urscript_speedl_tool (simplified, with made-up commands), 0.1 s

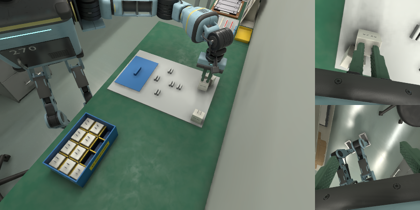R -676 425 374, 0 100 0, -98 0 -18, 110. L 252 607 596, 0 100 0, -94 1 35, 13. Base. Camera 682, 4 81 59, 100 -5 0

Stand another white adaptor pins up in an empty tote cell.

right: speedl(in_tool([0.000, 0.000, 0.000, 0.00, 0.00, 0.00]), a=5)
right: rq_move(0)
left: speedl(in_tool([-0.001, -0.002, -0.209, 0.00, 0.00, 0.00]), a=5)
left: rq_move(254)
set_base([0.000, 0.000, 0.00])
